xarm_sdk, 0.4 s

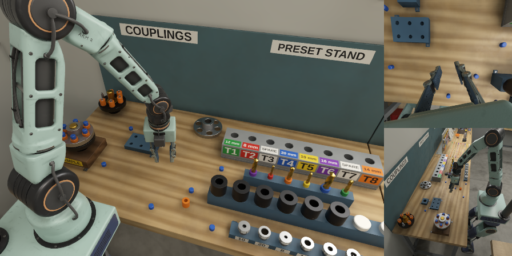R 368 -135 100, 15 5 -99, 29 -96 -1, 42. Base. Camera -225 -414 797, 72 21 -66, 28 -96 -1
arm.set_servo_cartesian([367.8, -134.8, 100.1, -179.6, -9.3, 16.7])
arm.set_gripper_position(256)
base.move(0.0, 0.0, 0.0)

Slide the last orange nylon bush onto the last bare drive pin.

arm.set_servo_cartesian([303.8, -202.8, 79.6, -180.1, -8.4, 19.6])
base.move(-0.2, -0.2, 0.0)
